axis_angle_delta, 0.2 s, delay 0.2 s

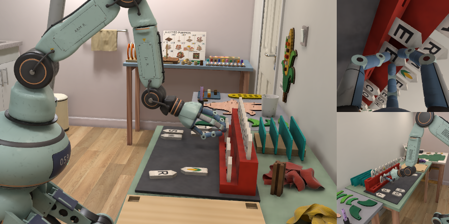R 555 79 807, 92 -3 -40, 40 -3 92, 21, tips 0 -14 144, 19 7 146, -20 9 147. Base. Camera 527 -1133 1204, -12 95 -27, 99 13 2

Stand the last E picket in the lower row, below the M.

position: -0.1 0.1 0.1; gripper: 1.8; thumb: 0.0 -0.6 0.2; index: -0.3 0.2 -0.1; middle: 0.3 0.1 -0.2
base: 0.0 0.0 0.0
